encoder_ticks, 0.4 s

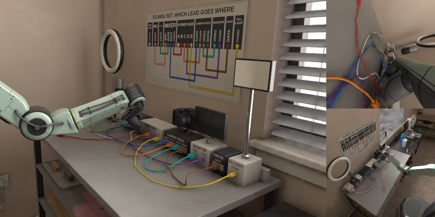R joints 2 40 69 48 -84 -104, 797 131 844, 54 16 -83, -14 99 10, 0, tips 20 43 148, 22 69 150, 9 54 76, -14 52 67. Torso joints 524. Base. Camera 332 -1006 1217, 44 87 -22, 89 -45 3
2075,2509,2832,2589,1090,861,0,20,43,148,22,69,150,9,54,76,-14,52,67,524,0,0,2048

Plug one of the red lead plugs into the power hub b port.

2075,2522,2805,2592,1095,848,0,21,71,137,27,42,138,9,54,76,-14,52,67,524,0,0,2048
